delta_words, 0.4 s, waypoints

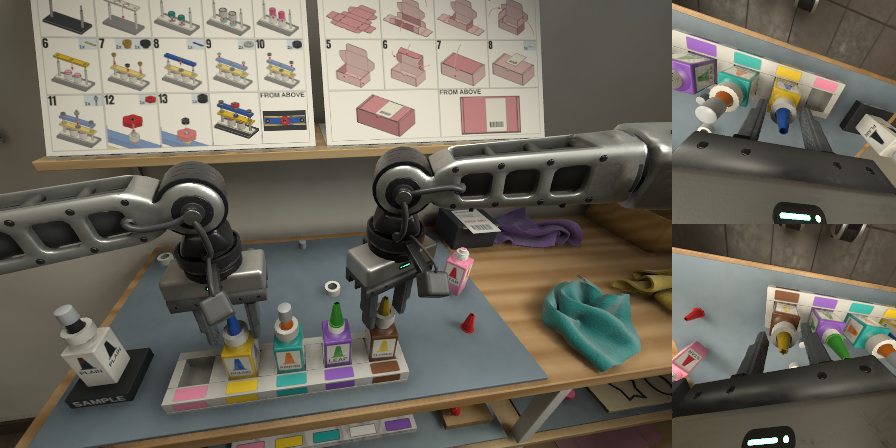R 72 325 279, 0 100 0, -87 0 -50, 46. L -143 332 250, 0 100 0, -98 0 -19, 46. Base. Camera 451, 0 53 85, 100 0 0

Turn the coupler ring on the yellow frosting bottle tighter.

R down 1 ccw 28 close 18 L right 0 ccw 51 B500500500
